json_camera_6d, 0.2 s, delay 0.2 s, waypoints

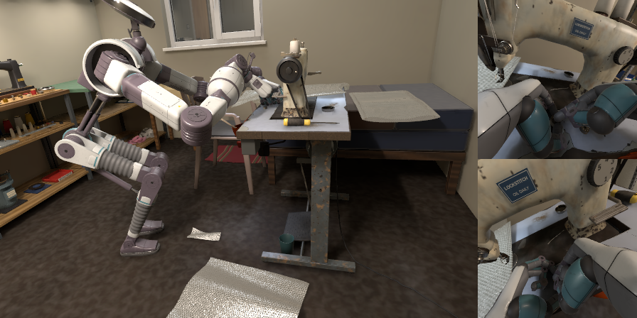R 150 -304 1570, 32 33 89, 67 58 -46, 0, tips 30 55 100, 25 67 156, 8 55 93. L 169 -274 1578, -6 92 -39, -98 2 20, 10, tips 25 -34 134, 27 -72 134, 9 -56 78. Base. Camera 1132, -8 -92 -39
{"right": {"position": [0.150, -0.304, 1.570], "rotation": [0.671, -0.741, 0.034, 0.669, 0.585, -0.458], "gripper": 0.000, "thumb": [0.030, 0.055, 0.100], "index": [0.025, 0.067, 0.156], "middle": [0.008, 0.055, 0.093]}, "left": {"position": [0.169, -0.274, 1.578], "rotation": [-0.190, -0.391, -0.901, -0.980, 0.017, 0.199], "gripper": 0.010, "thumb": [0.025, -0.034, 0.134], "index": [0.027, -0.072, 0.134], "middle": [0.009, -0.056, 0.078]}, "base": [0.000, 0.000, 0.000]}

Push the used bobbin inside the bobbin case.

{"right": {"position": [0.143, -0.309, 1.569], "rotation": [0.675, -0.737, 0.035, 0.669, 0.592, -0.449], "gripper": 0.000, "thumb": [0.030, 0.054, 0.100], "index": [0.028, 0.048, 0.148], "middle": [0.008, 0.055, 0.093]}, "left": {"position": [0.174, -0.273, 1.579], "rotation": [-0.187, -0.385, -0.904, -0.980, 0.009, 0.199], "gripper": 0.000, "thumb": [0.026, -0.049, 0.128], "index": [0.028, -0.066, 0.131], "middle": [0.009, -0.056, 0.078]}, "base": [0.000, 0.000, 0.000]}
